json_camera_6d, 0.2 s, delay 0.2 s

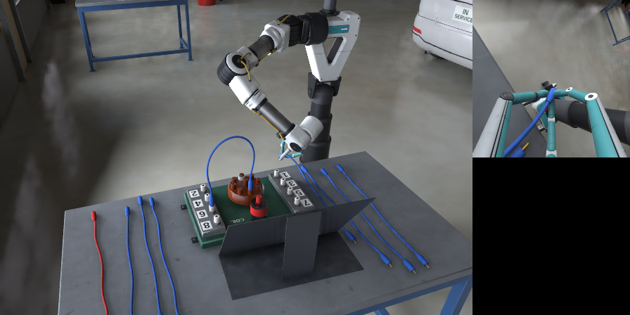R 210 -10 1700, -22 33 92, 66 -64 39, 11, tips 0 -12 198, 11 6 198, -10 6 199. Base. Camera 935, -1 -84 -54
{"arm": {"position": [0.210, -0.010, 1.700], "rotation": [-0.714, -0.696, 0.079, 0.665, -0.637, 0.390], "gripper": 0.011, "thumb": [0.000, -0.012, 0.198], "index": [0.011, 0.006, 0.198], "middle": [-0.010, 0.006, 0.199]}, "base": [0.000, 0.000, 0.000]}

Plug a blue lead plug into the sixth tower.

{"arm": {"position": [0.210, -0.010, 1.701], "rotation": [-0.714, -0.696, 0.079, 0.665, -0.637, 0.390], "gripper": 0.019, "thumb": [0.000, 0.007, 0.191], "index": [-0.016, -0.009, 0.185], "middle": [0.018, -0.012, 0.184]}, "base": [0.000, 0.000, 0.000]}
